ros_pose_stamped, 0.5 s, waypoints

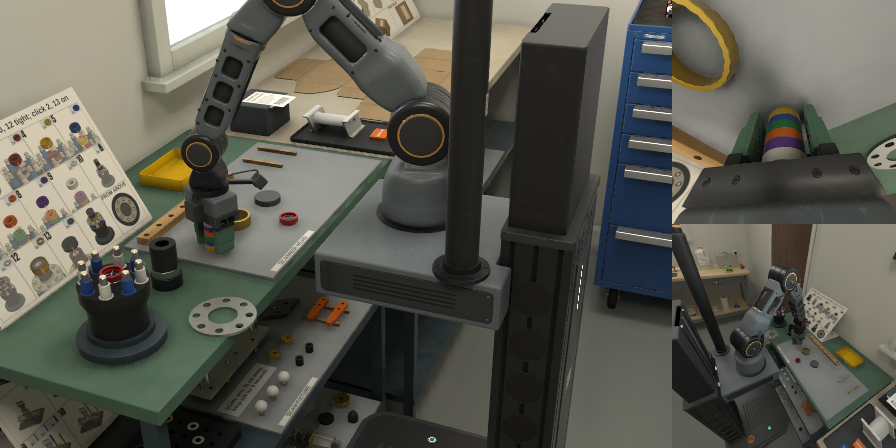R 429 98 848, -1 0 -100, -91 40 1, 47. Base. Camera -353 1289 1626, 36 -80 -47, -92 -40 -3
pose: {position: {x: 0.4292, y: 0.0979, z: 0.8476}, orientation: {x: 0.545, y: -0.838, z: -0.002, w: 0.002}}
gripper: {position: 0.0467}
base: {forward: 0.0000, left: 0.0000, turn_left: 0.000}

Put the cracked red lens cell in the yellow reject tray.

pose: {position: {x: 0.4290, y: 0.0980, z: 0.8777}, orientation: {x: 0.546, y: -0.838, z: -0.003, w: 0.002}}
